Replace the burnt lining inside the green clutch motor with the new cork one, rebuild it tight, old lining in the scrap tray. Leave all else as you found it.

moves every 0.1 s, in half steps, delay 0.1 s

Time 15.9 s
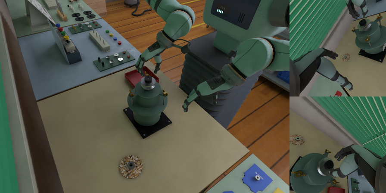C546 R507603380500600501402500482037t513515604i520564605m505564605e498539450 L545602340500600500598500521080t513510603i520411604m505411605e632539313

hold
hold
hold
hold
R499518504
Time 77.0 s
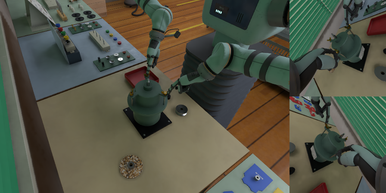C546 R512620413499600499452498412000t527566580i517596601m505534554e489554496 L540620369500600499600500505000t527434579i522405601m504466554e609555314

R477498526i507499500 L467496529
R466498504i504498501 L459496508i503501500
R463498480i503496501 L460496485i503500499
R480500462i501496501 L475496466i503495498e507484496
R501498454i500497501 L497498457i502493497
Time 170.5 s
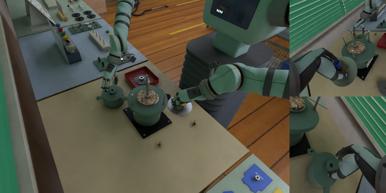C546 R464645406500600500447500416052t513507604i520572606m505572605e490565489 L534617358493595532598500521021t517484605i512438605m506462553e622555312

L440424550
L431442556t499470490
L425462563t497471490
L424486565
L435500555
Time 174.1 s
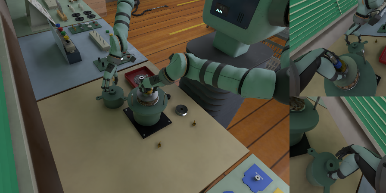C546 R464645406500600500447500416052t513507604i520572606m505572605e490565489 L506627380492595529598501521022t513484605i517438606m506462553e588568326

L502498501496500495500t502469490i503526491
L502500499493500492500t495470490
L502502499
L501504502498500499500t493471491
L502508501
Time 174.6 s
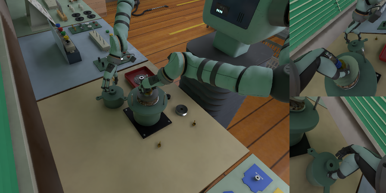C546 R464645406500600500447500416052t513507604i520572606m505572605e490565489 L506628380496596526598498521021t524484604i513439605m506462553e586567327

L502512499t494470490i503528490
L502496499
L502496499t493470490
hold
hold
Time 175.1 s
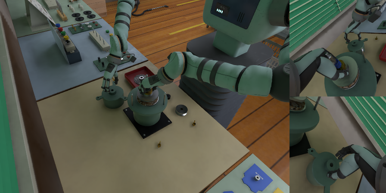C546 R464645406500600500447500416052t513507604i520572606m505572605e490565488 L506628380496597526598499521021t520484604i512438605m506462553e586567327

hold
hold
L502496501
L502498499
L501498498
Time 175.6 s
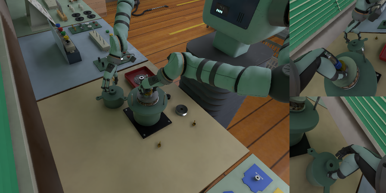C546 R464645406500600500446500416052t513507604i520572606m505572605e490565489 L506629380496597526598498521021t515484604i512438605m506462553e586567327

L503496497
L506496498t499471491
L507496502
hold
L506496505
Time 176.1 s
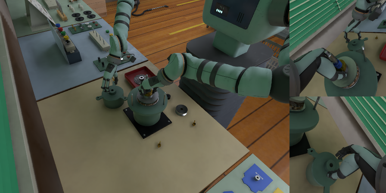C546 R464645406500600500447500416052t513507604i520572606m505572605e490565489 L507629380496597526598498521022t513484604i512438605m506462553e586567327

L504496505
L501496504
L501496502
L500496500
L499496498
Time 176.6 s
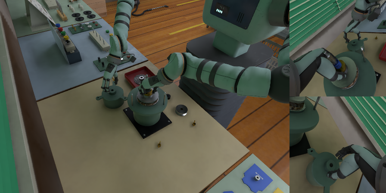C546 R464645406500600500447500416052t513507604i520572606m505572605e490565489 L506629381496596526598498521022t511484604i512438605m506462552e586567327

L499498498
L502498499
L506496500
hold
hold
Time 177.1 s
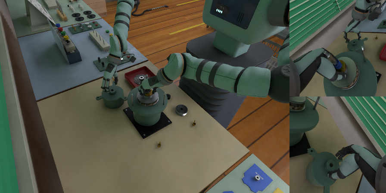C546 R464645406500600500447500416052t513507604i520572606m505572605e490565489 L506629380496597526598498521022t511484604i512438605m506462553e586567327

hold
hold
L502498501
L502502501
L502504499t504470490
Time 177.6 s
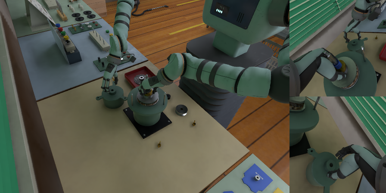C546 R464645406500600500447500416052t513507604i520572606m505572605e490565489 L506630380496597526598498521022t511484604i512438605m506462553e586568327

L502504499
L504504501
L504500501
hold
hold
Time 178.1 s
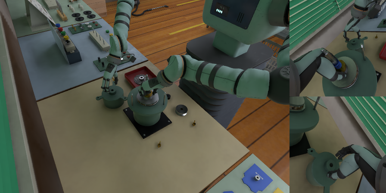C546 R464645406500600500447500416052t513507604i520572606m505572605e490565489 L506631380496597526598498521022t512484604i512438605m506462553e586569327

hold
Lt502481496i503518496
Lt500497500i500503500
Lt500501500i500499500
Lt500501500i499499500
Lt500501500i500498500
Lt500502500i500498500
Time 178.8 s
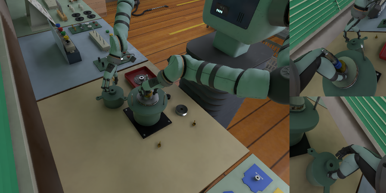C546 R464645406500600500447500416052t513507604i520572606m505572605e490565489 L506631380496597526598498521026t511487605i512435606m506462553e586569327

Lt501508499i500493499m500501503
Lt501509500i500491500m500501506
Lt501506500i500494500m500502506
Lm500501506
R502504501 Lm500500504
R502520501 Lt500499500
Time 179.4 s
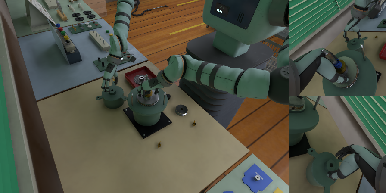C546 R464645406500600500447500416052t513507604i520572606m505572605e490565489 L506631380496597526598498521036t512495605i512427605m506464559e586569327

R502530499 L502496501m499499502
R502526499
R504516501 Lm499500502
R502506501 L502496501
R502500501
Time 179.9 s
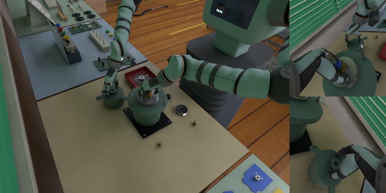C546 R464652406500600500447500415052t513507604i520572606m505572605e491570487 L506631380496597526598498521036t512494605i512427605m505463562e586569327

Lm501500500
Rt500505500i500497500m500496500
Rm500495500 Lm501500499
Rt500505500i500496500m500495500
Rt500504500i500496500m500495500
Rt500504500i500496500m500495500
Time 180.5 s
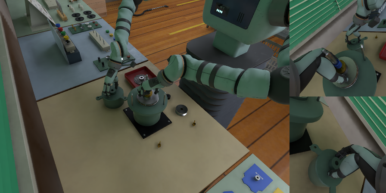C546 R464652406500600500447500416044t513512604i520570606m505567605e491570487 L507631380496597526598498521036t512494605i512427605m506463563e586569327

Rt500504500i500495500m500495500
Rt500504500i500495500m500495500 Lm499500500
Rt500504500i500495500m500495500
Rt500504500i500494500m501500500
Rt500501500i500494500m500501500
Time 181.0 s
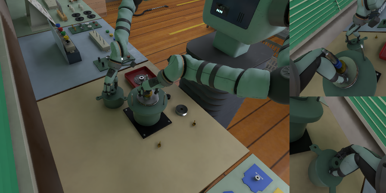C546 R464652406500600500446500416033t513517604i520564606m505561605e491570487 L507631380496597526598498521036t512494605i512427605m505464562e586569327

Rt500499500i500494500
Rt500508499i500495499m499494499
Rt501520495i499490497m500489497
Rt502526492i499488497m500487496
Rt502521494i499492498m500491497 Lm501500500
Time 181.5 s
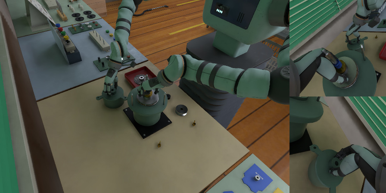C546 R464652406500600500447500416029t513518605i520559605m505560605e491570487 L507631380496597526598498521036t512494605i512427605m505464562e586569327

L500496500
Rt502519495
hold
hold
hold
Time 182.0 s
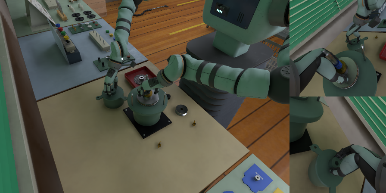C546 R464652406500600500447500416028t513519604i520560605m505560605e491570487 L506631380496597526598498521036t512494605i512427605m506463562e586568327

hold
Lm500499500
R504498499
Lm499500500
hold
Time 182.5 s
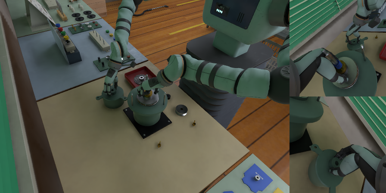C546 R464652406500600500447500416028t513519604i520560605m505560605e492570487 L506631380496597526598498521036t512494605i512427605m506463562e586568327

hold
hold
R502476501 L502472501
R504450501 L502446501
R508420498t502520494i498491498m500490497 L504430501
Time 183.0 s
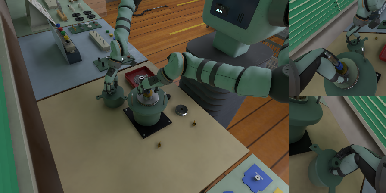C546 R464649406500600500446500416028t513519604i520560605m505560605e491569487 L506627380496596526598498521036t512494605i512427605m505463562e586567327

R513398494500498500500t502523493i498489497m500489496 L504424501
R520388490t502526491i498488496m499487495e490430507 L504424501
R525388486500498500500t502527490i498487496e493430504 L504428499t500498500i500502500
R530390482500496500500e496434501 L503444495t500492500i500507500
R535392479e499440496 L507466489t500489500i500511500
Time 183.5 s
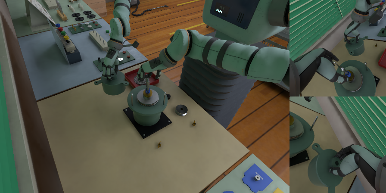C546 R468623403500600500448500415027t514520604i520559605m504560605e489553491 L506608380496597526598499521035t512493605i512428605m505463562e586555324

R541394477500498500500e502440491 L512496471496500499500t500489500i500511500
R548398473500498500500e503442482 L519526452493500498500t501498500i501503500
R557404468500496500500e505446475 L524550441491502498500t501489498i502512498m501500498
R566414463 L525564432489502499500t500498500i500504500m501500500
R575428456500498500500 L525570432487502500500t500499500i500502500e532530488
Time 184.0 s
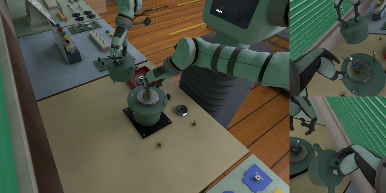C546 R481597396500600500450500413027t514520604i519560605m504560605e489537489 L510614368497598520598498520015t513480604i514442605m505463561e592554321

R584446452 L524578436489502499500t500491498i500510498m500500499e529532491
R587468450500496500500t501526491m501486495 L521580439489500499500t499500500i500499500m500500501e524536495
R584490452 L520582444487500500500t500501500
R566502463 L520584450487502500500
R544504478 L518586455489502499500
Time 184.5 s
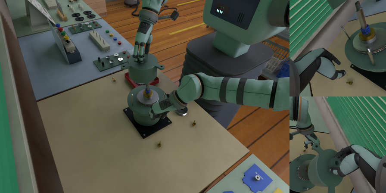C546 R503589383499600500452500412027t514520604i520560605m505560605e492529474 L516637351499599510598499519012t513478604i513443605m506464562e600564318

R522502491499498498500 L514586464489500499500
L511582474487500500500
R501496504 L506566486489500499500
L503544495494500500500
L502520501
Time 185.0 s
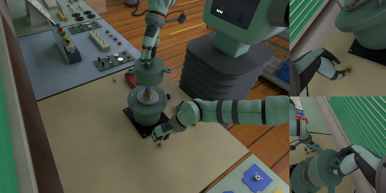C546 R507590380500600500453500412027t514520604i520560605m505560605e493529469 L519659342500600501598500518015t513480604i513441605m506464563e602577322

hold
L502496501
Rt500526491
hold
hold
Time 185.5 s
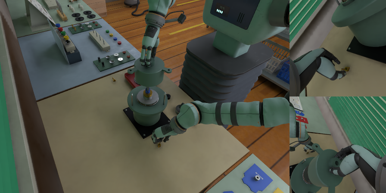C546 R507590380500600500453500412027t513520604i520559605m505560605e493529469 L519661342500600500598500518015t513480604i513441605m506464563e602579323

R501494504
L499496502
R501496504
R501496504
hold
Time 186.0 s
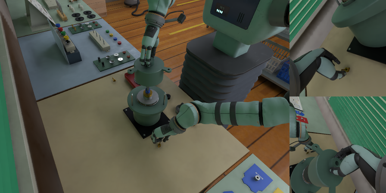C546 R507590380500600500453500412027t513520604i520559605m505560605e493529470 L519661342500600500598500518015t513480604i513441605m506464563e602579323

hold
Lt500501501i500498501
Lt500507502i500491502m499499510
Lt500518502i503482502m498491527
Lt500524500i505475499m499467540
Lt500524497i506480497m500450532
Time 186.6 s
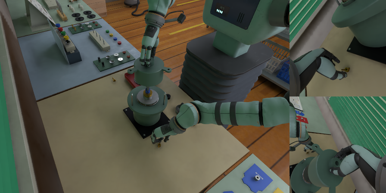C546 R507590380500600500453500412027t513520604i520559605m505560605e493529470 L519661342500600500598500518026t513487606i514432607m505463574e602579323

Li505487497m501461516
Lm502477502
Lm501489499
hold
hold
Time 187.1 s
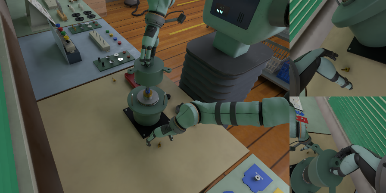C546 R507590380500600500453500412027t513520604i520559605m505560605e493529470 L519661342500600500598500518080t513510603i520411604m505414605e602579323

hold
R502508501 Lt500493501i500502500m500503500
R502522501 Lt500487501i500508501m500509500
R502530501500498500500 Lt500484501i500512501m500513500
R501530502 Lt500487500i500513500m500512500
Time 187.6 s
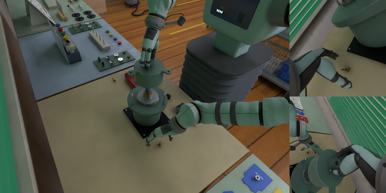C546 R507593380500600500453501412027t513520604i520559605m505560605e492531469 L519661342500600500598500518078t513505604i520414605m505414605e602579323

R501532502 Lt500487500i500512500m500512500
R503534503 L503496503t500486500i500512500m500512500
R503536503 Lt500491500i500512500m500512500
R501538502 Li500512500m500512500
R501540502 Lt500497500i500505500m500505500
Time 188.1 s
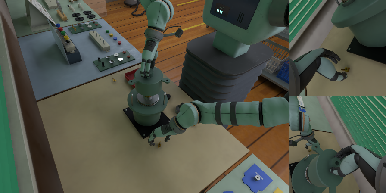C546 R507603380500600501453501412027t512520604i520559605m505560605e491539468 L519661342500600500598500518038t513484604i520434605m505433605e602579323

R501540504 Li500504500m500505500
R503534503 L501496502t500497500m500502500
R502524501 Li500503500
R501512502 Lt501489498i499507499m500506499
Lt500498500i500502500m500501500
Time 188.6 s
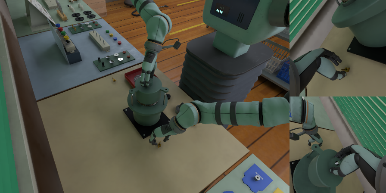C546 R507614380500600501453501412027t512520604i520559605m505560605e491547467 L519661342500600500598500518027t513481604i520441605m505441605e602579323

R503494503 Lt500501500i500498500m500499500
hold
hold
hold
R501496502e501496498
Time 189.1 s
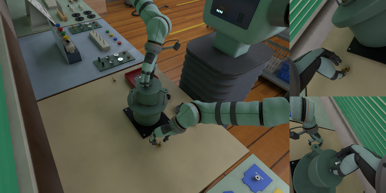C546 R507615380500600500453501412027t512520604i520559605m505560605e491547467 L519661342500600500598500518026t513480604i520441605m505441605e602579323

R501500502e502498493
R502502501
R503504503
R503504503t503526491i499488497m500485494
R503506503
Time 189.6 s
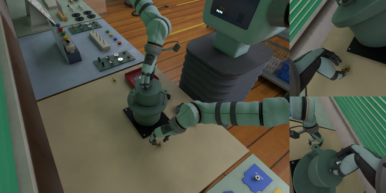C546 R507617380500600500453501412027t512520604i520559605m505560605e491547466 L519661342500600500598500518026t513480604i520441605m505441605e602579323

R501504502
R501504502
R503504503
R503504503
R502504501
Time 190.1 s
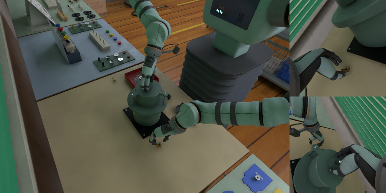C546 R507619380500600500453501412027t513520604i520559605m506560605e491549466 L519661342500600500598500518026t513480604i520441605m505441605e602579323

hold
hold
R501498502t501520494i498491498m499489496 L502516499500498500500e490508509
Rt500507499i499497500m500496499 L502536499500496500500e490520516
Rt500499500i500501500m500501500 L502534499
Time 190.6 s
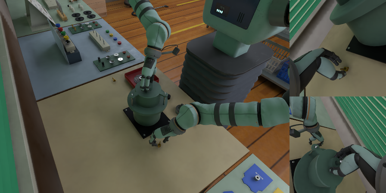C546 R507620380500600500453500412028t513519604i520559605m505560605e491550466 L519663342500600500598500519026t513480604i520441605m505441605e601580323

Rt500499500i500501500 L502524501
R501496504t500499500i500502500m500502500
Rt500498500i500502500m500502500 L501500502
Rt500493500i500506500m500505500
R501496502t500489500i500512500m500511500
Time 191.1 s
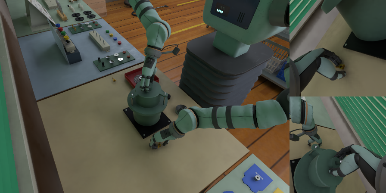C546 R507620380500600500453501412034t513517605i520562605m506563605e491550466 L519668342500600500598500520026t513480604i520441605m505441605e601584326

Ri500510500m500509500
Rt500495500i500505500m500505500
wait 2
Li500501500m500501500
Lt500496500i500504500m500504500
hold
Li500505500m500504500
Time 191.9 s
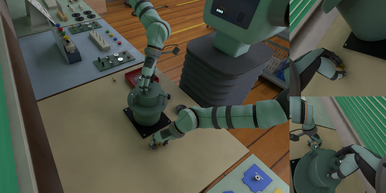C546 R507620380500600500453501412053t513507605i520572605m506572605e491550466 L519668342500600500598500520025t513480604i520442605m505442605e601584326

Lt500496500i500505500m500505500
Lt500496500i500505500
Lt500496500i500505500m500505500
Lt500495500i500505500m500505500
Lt500495500i500505500m500505500
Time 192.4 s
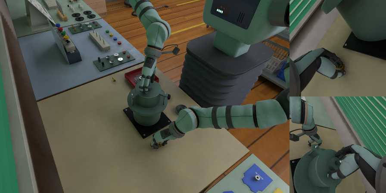C546 R507620380500600500453501412053t513507605i520572605m506572605e491550466 L519668342500600500598500520015t513477605i520450605m505449605e601584326

Lt500494500i500505500m500505500
Lt500493500i500506500m500505500
Lt500497500i500501500m500501500
Lt501491497i499503498m500502498
Lt501486495i498505497m500504497
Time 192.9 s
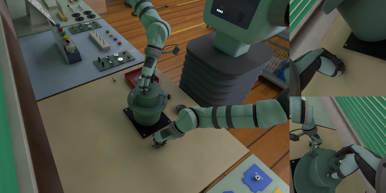C546 R507620380500600500453500412053t513507605i520572605m506572605e491550466 L519668342500600500598500520008t513475606i521454607m505454606e601583326

Lt502483494i498506496m499506496
L501496502t501485495
L501494502i498507497
L501488502
L502484501
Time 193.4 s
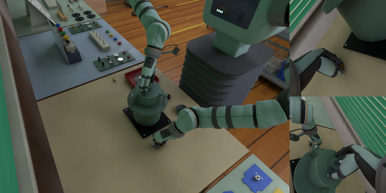C546 R507620380500600500453501412053t513507605i520572605m506572605e491550466 L519668342500600500598500520005t513472604i520455605m505454605e601583326

L502480501
L501478502
L501484502
hold
hold
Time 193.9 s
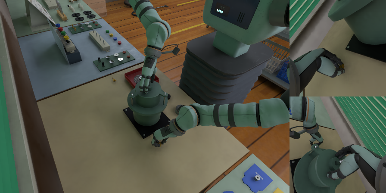C546 R507620380500600500453501412053t513507605i520572605m506572605e491550466 L519664342500600500598500520005t513472604i520454605m505454605e601581324

R502472501 L501478502500496500500
R502446501 L501454504500490500500
R503438503 L498432507500486500500
R502440506t500503500i500498500m500497500 L493416511500482500500
R494460514t500509500i500492500m500492500 L486408517500480500500e483456491
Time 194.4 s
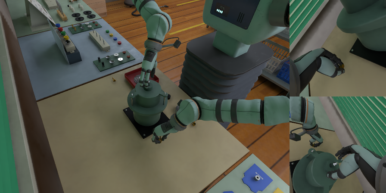C546 R507611380500600500453500412053t513507605i520572605m506572605e491544467 L518655342500600500596500526005t513472604i520454605m505454605e602577322

R483486526500498500500t500512500i500488500m500488500 L480406523499480498500
R466510546500494500500t500507500i500492500m500492500 L472408532499480498500
R455528566500492500500t500507499i499497499m500496499 L465412538500478500500
R450538576500492500500t499500500i499497500m500498500 L459418544500478500500
R448546576500492500500t500501500m500498500e495518575 L455426551498480501500
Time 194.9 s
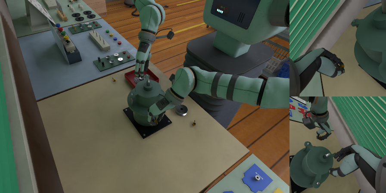C546 R500609389500600500457500410032t513517605i520562605m506561605e489542479 L512631348500600501589500545005t513472604i520454605m505454605e595567322

R447548575500492500500t501511497i499493499m500493498e500518569 L448436556498480501500
R449550574500492500500t500502500i500498500m500498500e503518566 L445446559500480500500
R449552574500492500500t500507499i500496499m500497499e506514561 L443458559500480500500
R451554571500492500500t499496501i501502500m500502501 L447472558500482500500t500487495
R451554571500492500500 L459492544500486500500
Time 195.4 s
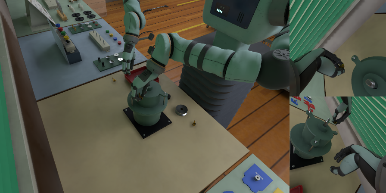C546 R485623410500600500464500407022t513523604i519557605m506557605e489547498 L497615364500600500579500562005t513472604i520454605m505454605e576561334

R453556571501492502500 L477504526500490500500
R456558568501492502500 L491504511
R458558563500490500500 L501500502
R464552555502492499500 L506498498499500502500
R467542543501494502500e498512492
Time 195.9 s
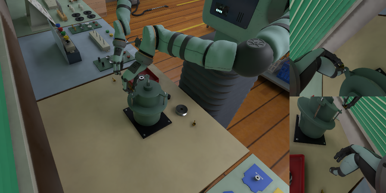C546 R471640430501600500472500404026t512520604i520559605m506558605e491549506 L490615371501600500574499568005t512472604i520455605m505454605e568561342

R470540538501494502500e512558532 Le498494501
R468550545501494502500
R468558552501492502500
R479554540498494501500 L502498501
R491540519498496501500
